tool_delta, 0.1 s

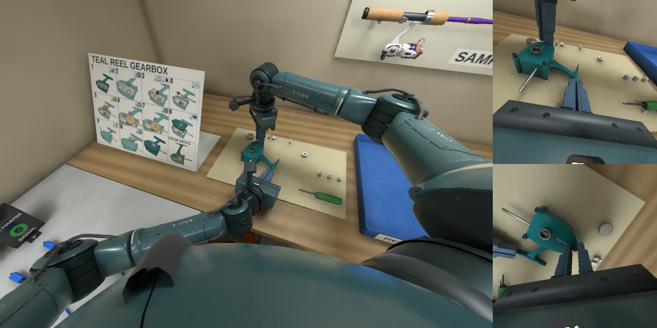R 47 423 490, 0 100 1, -29 -1 96, 12. L 70 449 356, 43 34 84, 89 0 -46, 2. Base. Head -20 49. Camera 478, 0 75 66, 100 0 0

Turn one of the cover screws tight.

R498499502500500442501 L500500500500500500501 B500500500
